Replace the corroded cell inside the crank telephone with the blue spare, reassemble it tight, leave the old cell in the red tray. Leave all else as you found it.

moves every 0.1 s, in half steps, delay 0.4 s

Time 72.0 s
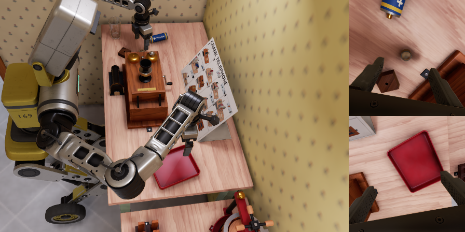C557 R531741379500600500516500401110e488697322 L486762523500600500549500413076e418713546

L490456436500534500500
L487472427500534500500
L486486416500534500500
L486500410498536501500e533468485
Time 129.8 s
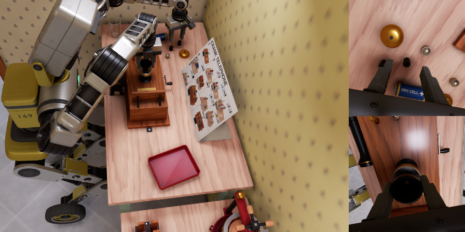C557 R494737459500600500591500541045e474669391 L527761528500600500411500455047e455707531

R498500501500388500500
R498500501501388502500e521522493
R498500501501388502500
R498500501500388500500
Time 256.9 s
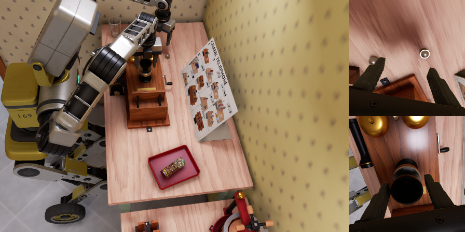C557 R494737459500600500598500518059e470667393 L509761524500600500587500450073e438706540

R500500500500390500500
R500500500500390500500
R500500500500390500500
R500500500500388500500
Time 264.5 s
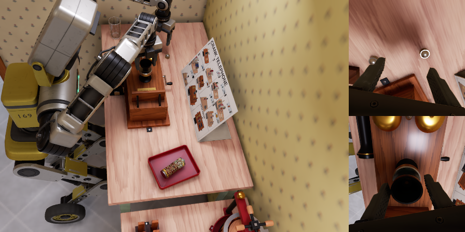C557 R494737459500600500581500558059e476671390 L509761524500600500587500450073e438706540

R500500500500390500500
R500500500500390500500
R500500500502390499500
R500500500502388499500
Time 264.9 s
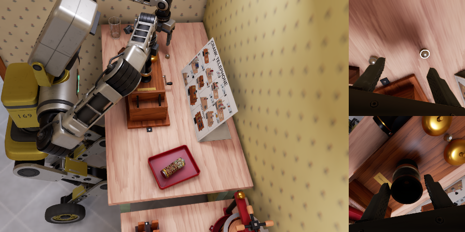C557 R494737459500600500511500599059e482676389 L509761524500600500587500450073e438706540

R500500500500388500500
R500502500500390500500
R500500500500390500500
R500500500500388500500e509518501
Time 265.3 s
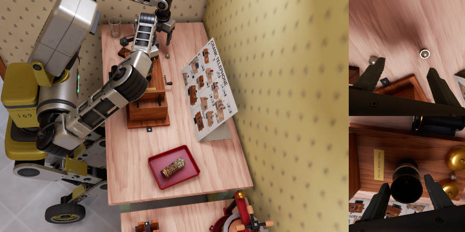C557 R494737459500600500434500576059e486681387 L509761524500600500587500450073e438706540

R500500500500388500500
R500500500500390500500
R500500500500390500500
R500500500500388500500
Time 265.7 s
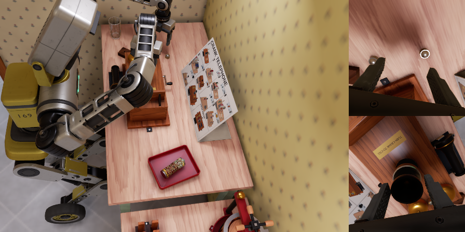C557 R494737459500600500400500502059e490686387 L509761524500600500587500450073e438706540

R500500500500388500500
R500500500500388500500
R500500500500390500500
R500500500500390500500e505510503
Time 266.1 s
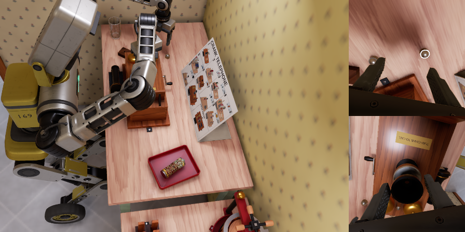C557 R494737459500600500431500428059e492691388 L509761524500600500587500450073e438706540

R498500501500388500500
R498502501500388500500
R500502500500388500500
R500500500500388500500
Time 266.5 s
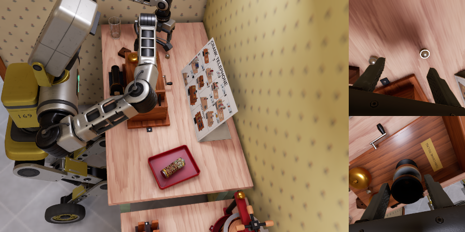C557 R494737459500600500507500400059e494694388 L509761524500600500587500450073e438706540

R500500500500394500500
R501500502500424500500
R500500500500458500460
R500500500500480500460
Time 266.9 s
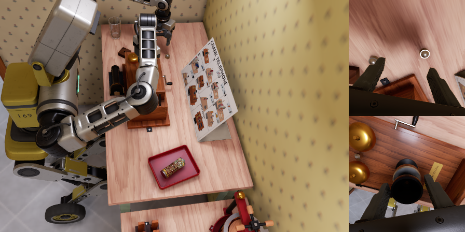C557 R494737459500600500579500439059e495698389 L509761524500600500587500450073e438706540

R500500500500492500460
R500500500500498500490
R500500500500500500490
R500500500500502500490
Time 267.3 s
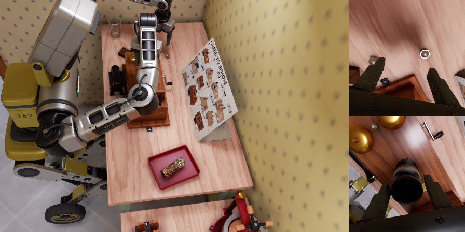C557 R494737459500600500599500483045e495699389 L509761524500600500587500450073e438706540

hold
hold
hold
R500500500500542500500
R500500500500584500500
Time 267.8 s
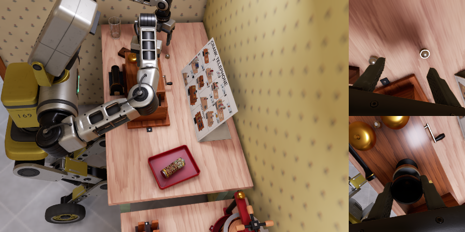C557 R494737459500600500599500484045e495699389 L509761524500600500587500450073e438706540

R500500500500600500500
R500500500500602500500
R500500500500602500500e492478496
R500500500500602500500
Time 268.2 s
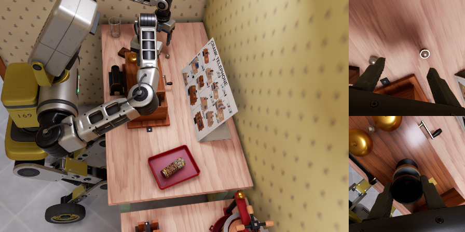C557 R494737459500600500589500455045e495698389 L509761524500600500587500450073e438706540

R500500500500602500500
R500500500500602500500
R498500501500602500500
R498500501500602500500
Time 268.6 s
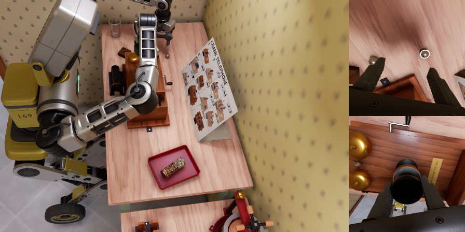C557 R494737459500600500534500406045e494694388 L509761524500600500587500450073e438706540

R498500501500602500500
R498500501500602500500
R499500503500602500500
R499500503500602500500
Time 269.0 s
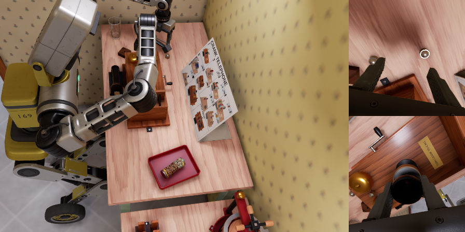C557 R494737459500600500459500409045e492691388 L509761524500600500587500450073e438706540

R499500503500602500500
R501500502500602500500e485476501
R501500502500602500500
R501500502500602500500
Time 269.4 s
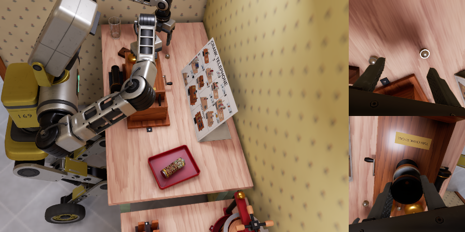C557 R494737459500600500407500462045e491688387 L509761524500600500587500450073e438706540

R501500502500602500500
R501500502500602500500
R501500502500602500500
R501500502500604500500
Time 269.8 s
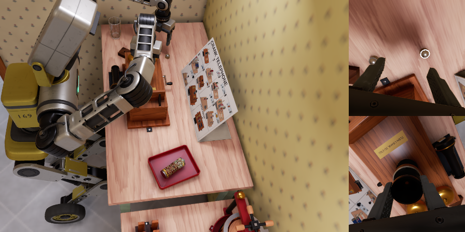C557 R494737459500600500407500537045e488683387 L509761524500600500587500450073e438706540

R501500502500604500500e478474505
R503500501500596500500
R503500501500570500500
R503500501500542500500
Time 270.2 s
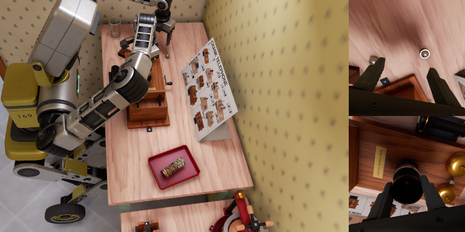C557 R494737459500600500459500591045e485679388 L509761524500600500587500450073e438706540

R503500501500520500500
hold
hold
R503500501500532500500
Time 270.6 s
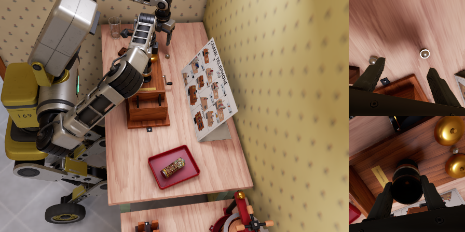C557 R494737459500600500511500599045e481675389 L509761524500600500587500450073e438706540

R503500501500564500500
R503500501500578500500
R503500501500576500500
R502500499500558500500
